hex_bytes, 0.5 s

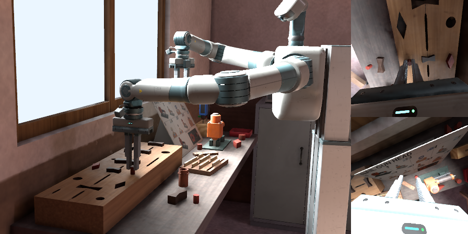R 35 238 2138, 0 100 0, 74 0 67, 47. L -136 414 1425, 0 100 1, -96 0 29, 14. Base. Camera 528, 0 17 99, 100 -2 0

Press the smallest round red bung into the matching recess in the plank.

8017FD801800800800A2A7FC80987E808808806C54800800800
